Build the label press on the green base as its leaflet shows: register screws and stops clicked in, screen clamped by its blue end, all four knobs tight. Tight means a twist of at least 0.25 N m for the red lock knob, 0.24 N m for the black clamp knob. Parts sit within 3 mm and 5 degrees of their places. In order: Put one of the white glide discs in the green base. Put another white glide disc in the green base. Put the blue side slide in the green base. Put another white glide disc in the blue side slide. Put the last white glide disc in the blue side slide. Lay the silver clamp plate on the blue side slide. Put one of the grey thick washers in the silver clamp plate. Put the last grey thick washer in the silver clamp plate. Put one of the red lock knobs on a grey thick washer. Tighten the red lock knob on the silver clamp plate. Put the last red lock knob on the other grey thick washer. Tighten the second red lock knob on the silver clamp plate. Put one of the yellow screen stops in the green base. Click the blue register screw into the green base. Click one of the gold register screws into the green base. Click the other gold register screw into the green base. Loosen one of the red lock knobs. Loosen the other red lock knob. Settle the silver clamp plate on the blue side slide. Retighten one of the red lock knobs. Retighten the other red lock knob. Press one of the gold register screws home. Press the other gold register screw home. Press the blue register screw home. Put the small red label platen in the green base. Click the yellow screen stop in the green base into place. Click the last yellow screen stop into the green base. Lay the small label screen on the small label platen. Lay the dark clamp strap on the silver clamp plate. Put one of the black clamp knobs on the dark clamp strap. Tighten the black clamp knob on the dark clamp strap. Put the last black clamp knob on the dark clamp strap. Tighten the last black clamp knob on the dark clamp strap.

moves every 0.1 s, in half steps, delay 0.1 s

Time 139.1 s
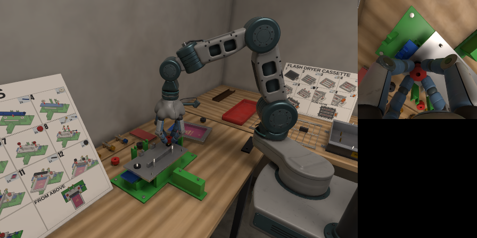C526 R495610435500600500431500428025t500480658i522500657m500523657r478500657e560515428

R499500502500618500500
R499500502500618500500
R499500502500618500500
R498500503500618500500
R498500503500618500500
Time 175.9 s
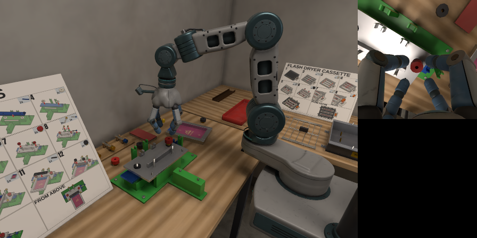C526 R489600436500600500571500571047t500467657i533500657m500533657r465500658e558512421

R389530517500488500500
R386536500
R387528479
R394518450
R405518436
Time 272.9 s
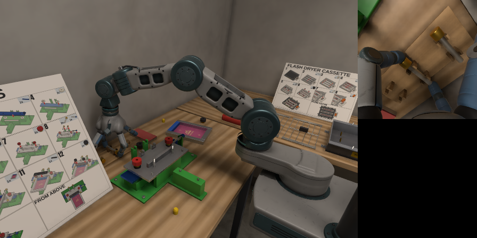C526 R438630441496600503420495560069t500456658i624500638m500544658r376500638e508545422

Rt500525491i493500506m500461483r507500506
Rt500526491i492500506m500460483r507500506
Ri493500506r507500506
Rt500525491i493500505r507500505
Ri493500505m500460482
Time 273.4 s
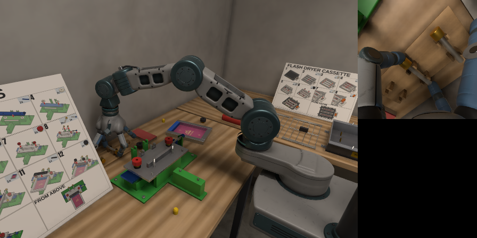C526 R438630441496600503420495560066t500458657i613500647m500543658r386500647e508545422

hold
R504500505i496500503r504500503
R506500509r505500503
R510498511
R510498511i502500498r501500500
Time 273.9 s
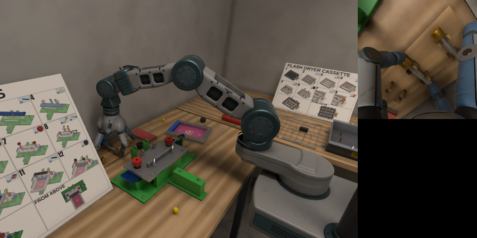C526 R439630442496600503420495560066t500458657i607500652m500543658r394500652e509545423

R506498509r502500501
R503500507r504500502
R502500504
hold
Rr503500502
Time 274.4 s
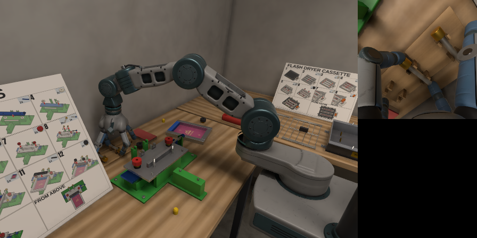C526 R440630443496600503420495560066t500458657i609500650m500543658r398500654e510544424

hold
R500496500
R500480500r500500499
R500460500500494500500
R503448499501470498500
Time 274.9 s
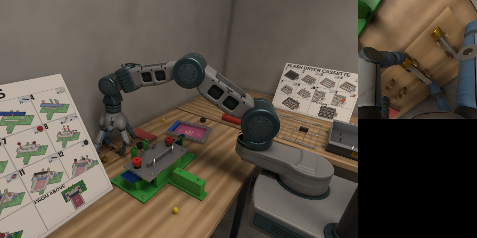C526 R440627444496600503420495559066t500458657i609500650m500543658r400500655e510543424

R506444499502446497500r503500501
R509452497500430496500
R513460494500424496500
R516468494500424496500
R519472493500424496500
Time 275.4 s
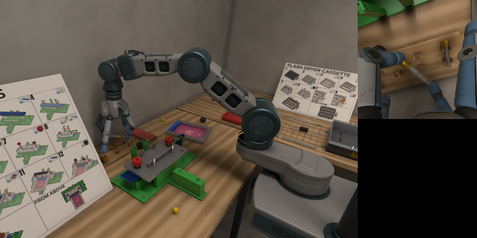C526 R443615443497600502400497507066t500458657i609500650m500543658r403500655e513539424

R522478492499424497500
R523480494499424497500
R524484492499424497500
R524486492499424497500e520492510
R524488492499424497500
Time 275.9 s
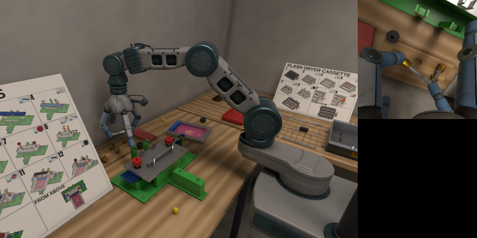C526 R449609441499600501420499440066t500458657i609500650m500543658r403500656e519534425

R526490493499424497500
R525492490498424496500
R525492490498424496500
R529494492497424498500
R528494490497424498500
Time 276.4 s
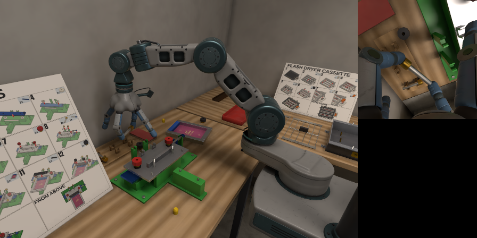C526 R455607439501600499478500402066t500458657i609500650m500543658r403500656e524531426

R528496490497424498500
R530498491497424498500
R533496490496424500500
R535498490496424500500
R539500487496424500500
